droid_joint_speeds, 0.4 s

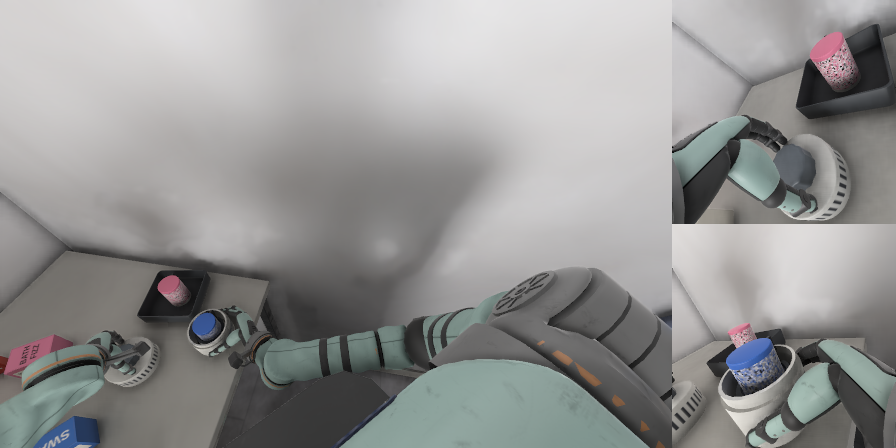R joints 16 14 -62 87 115 48 -37, 409 62 828, 43 80 -42, 88 -47 0, 81, tips 12 -8 104, 17 86 105, 4 85 107. L joints 29 51 -51 110 41 -87 102, 448 238 856, 0 0 -100, -97 -24 0, 66, tips 13 0 104, 18 -78 105, 3 -78 105. Torso joints 332. Base. Camera 83 -42 1460, 55 -38 -75, -54 -84 3

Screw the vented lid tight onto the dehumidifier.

[0.00, 0.00, 0.00, 0.00, 0.00, 0.00, 0.00, 0.17, 0.000, 0.000, 0.000, 0.000, 0.000, 0.000, 0.000, 0.000, 0.000, 0.00, 0.00, 0.00, -0.01, 0.00, 0.00, 0.00, 0.33, 0.000, -0.014, 0.000, 0.000, 0.015, 0.000, 0.000, 0.013, 0.000, 0.000, 0.000, 0.000, 0.000]
